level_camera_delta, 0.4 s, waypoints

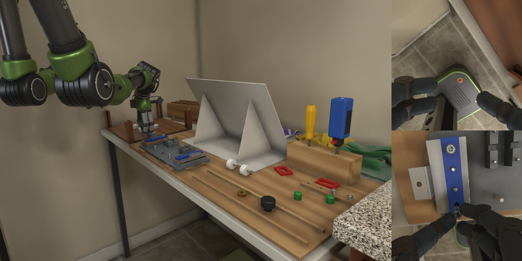R -213 283 1004, 1 100 0, 57 -1 -82, 1, tips 0 -9 146, 12 12 148, -12 6 146. L -451 207 1146, 0 100 0, 99 0 -11, 40, tips 0 29 129, 12 -28 131, -12 -28 131. Base. Camera 366, -1 28 96, 100 5 0

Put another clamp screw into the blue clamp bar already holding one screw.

R499502500501499500499t500502499i500495498m500500500 L500500500500500500499t500500500i500500500m500500500 B500500500
